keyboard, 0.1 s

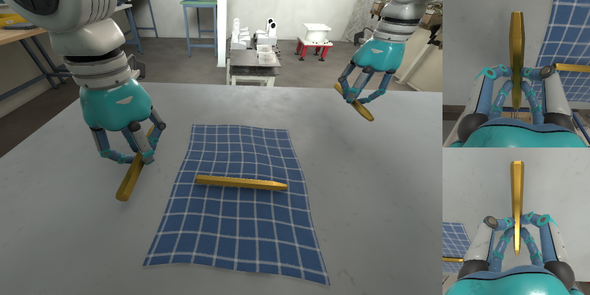R 327 215 392, -2 100 1, 69 2 -72, 14, tips 0 -11 121, 17 0 121, 0 16 122, -12 0 122. L -139 216 205, 0 100 -1, 72 1 69, 21, tips 0 17 121, 17 0 122, 0 -17 122, -19 0 121. Base. Head 6 45. Camera 1168, 0 71 71, 100 0 0

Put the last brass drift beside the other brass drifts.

R> x14 index 0 0 -1 ring 0 0 -1 L> d8 s4 q4 x14
